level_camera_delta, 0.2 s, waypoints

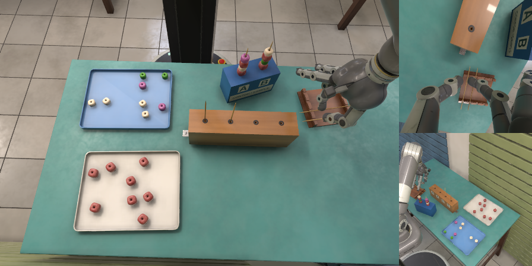R 347 579 297, -9 100 2, -28 -4 96, 8, tips 0 -17 176, 30 123 158, 0 15 178, -30 124 158. Base. Camera 1512, 1 93 37, 100 -1 0

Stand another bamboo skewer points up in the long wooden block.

R524537529507508473501t500500500i500502499m500501500r500501499 B500500500
